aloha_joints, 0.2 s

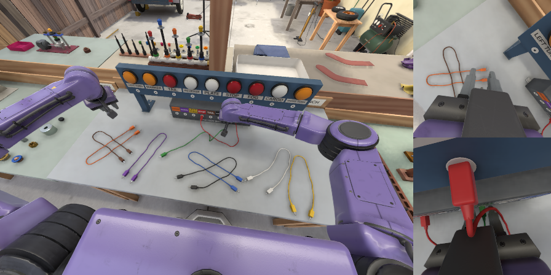R joints 89 20 75 85 -99 -77 99, 624 -44 57, 52 -2 -86, -3 -100 0, 29. L joints 141 84 42 111 -83 -94 95, 515 485 192, 39 32 -87, 64 -77 0, 30. Torso joints 738. Base. Head 7 56. Camera 120 9 622, 55 7 -83, 12 -99 0
[2.467, 1.460, 0.739, 1.931, -1.452, -1.646, 1.664, 0.32, 1.553, 0.357, 1.318, 1.483, -1.736, -1.341, 1.722, 0.31, 0.738, 0.000, 0.000, 0.000, 0.123, 0.979]

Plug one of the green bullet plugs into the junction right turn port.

[2.467, 1.462, 0.739, 1.932, -1.452, -1.647, 1.664, 0.32, 1.579, 0.415, 1.324, 1.583, -1.723, -1.325, 1.649, 0.31, 0.738, 0.000, 0.000, 0.000, 0.123, 0.978]
